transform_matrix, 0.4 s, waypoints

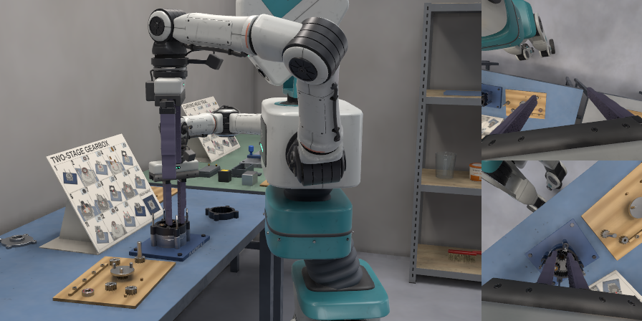R 375 -229 937, 0 0 -100, 90 44 0, 25. L 337 285 1200, 0 0 -100, 0 100 0, 128. Base. Camera 235 1485 1450, -2 -98 -20, -100 2 0
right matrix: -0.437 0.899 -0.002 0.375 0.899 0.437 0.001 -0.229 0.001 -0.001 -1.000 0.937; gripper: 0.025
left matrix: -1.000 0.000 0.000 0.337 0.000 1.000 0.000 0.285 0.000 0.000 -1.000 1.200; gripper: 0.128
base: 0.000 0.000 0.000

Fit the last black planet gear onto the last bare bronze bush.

right matrix: -0.433 0.901 0.000 0.375 0.901 0.433 0.001 -0.229 0.001 0.001 -1.000 0.934; gripper: 0.000
left matrix: -1.000 0.000 0.000 0.336 0.000 1.000 0.000 0.285 0.000 0.000 -1.000 1.201
